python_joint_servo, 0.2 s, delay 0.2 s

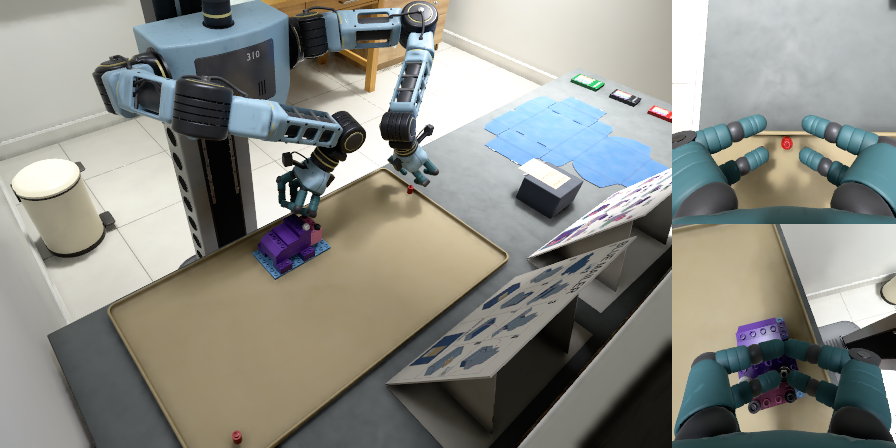R joints 105 -3 -115 88 -66 104 98, 360 -50 115, -16 -60 -78, -97 26 0, 0, tips 19 -6 109, 19 7 108, -19 11 110, -19 -11 110. L joints 106 58 -126 118 -109 92 61, 405 348 56, -1 50 -87, 100 0 -1, 30, tips 19 23 109, 19 -23 109, -19 -23 109, -19 23 109. Torso joints 617. Base. Camera 987 -468 805, -53 48 -70, 64 77 4
right.servo_j([1.840, -0.061, -2.011, 1.527, -1.158, 1.813, 1.715])
right.gripper.move(0.000)
right.move_thumb(0.019, -0.006, 0.109)
right.move_index(0.019, 0.007, 0.108)
right.move_middle(-0.019, 0.011, 0.110)
right.move_ring(-0.019, -0.011, 0.110)
left.servo_j([1.847, 1.016, -2.206, 2.061, -1.894, 1.606, 1.065])
left.gripper.move(0.030)
left.move_thumb(0.019, 0.023, 0.109)
left.move_index(0.019, -0.023, 0.109)
left.move_middle(-0.019, -0.023, 0.109)
left.move_ring(-0.019, 0.023, 0.109)
torso.move(0.617)
base.move(0.000, 0.000, 0.000)

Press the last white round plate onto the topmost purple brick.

right.servo_j([1.827, -0.059, -2.024, 1.529, -1.169, 1.800, 1.715])
right.move_thumb(0.019, -0.005, 0.107)
right.move_index(0.019, 0.005, 0.108)
right.move_middle(-0.019, 0.005, 0.107)
right.move_ring(-0.019, -0.006, 0.107)
left.servo_j([1.809, 1.004, -2.215, 2.023, -1.921, 1.569, 1.060])
left.move_thumb(0.019, 0.022, 0.109)
left.move_index(0.019, -0.022, 0.109)
left.move_ring(-0.019, 0.022, 0.109)
